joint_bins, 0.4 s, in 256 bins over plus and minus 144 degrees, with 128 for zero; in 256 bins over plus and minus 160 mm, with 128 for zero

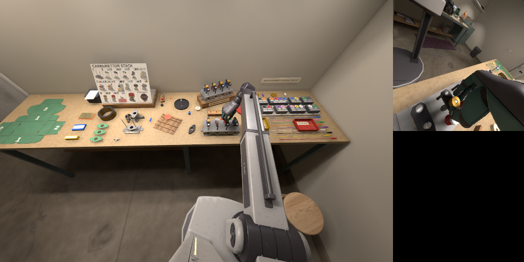R joints -10 87 234 31 -110 -123, 656 194 976, -1 1 -100, -75 67 1, 22, tips 15 27 122, 24 65 123, 6 63 123, -8 32 78, -18 32 70. Torso joints 709. Base. Camera 22 196 1678, 54 19 -82, 34 -94 0

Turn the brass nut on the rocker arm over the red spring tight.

130 128 100 133 138 143 56 128 128 128 128 126 128 128 130 128 128 128 128 128 128 128 128 128 128 128
